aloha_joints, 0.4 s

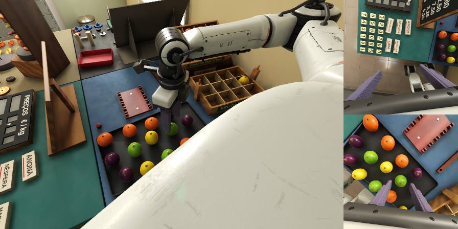R joints 82 65 -89 126 -96 87 39, 358 -259 82, 0 0 -100, 39 -92 0, 61. L joints 129 58 -104 117 117 -98 59, 364 249 279, 0 0 -100, 0 -100 0, 128. Torso joints 353. Base. Head -42 52. Camera 126 -50 514, 46 -41 -79, -67 -74 0
[2.245, 1.006, -1.809, 2.043, 2.039, -1.711, 1.029, 1.00, 1.432, 1.132, -1.546, 2.204, -1.675, 1.525, 0.674, 0.47, 0.353, 0.000, 0.000, 0.000, -0.732, 0.908]

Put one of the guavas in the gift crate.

[2.245, 1.006, -1.809, 2.042, 2.039, -1.711, 1.028, 1.00, 1.420, 1.130, -1.551, 2.200, -1.687, 1.509, 0.672, 0.47, 0.353, 0.000, 0.000, 0.000, -0.730, 0.908]
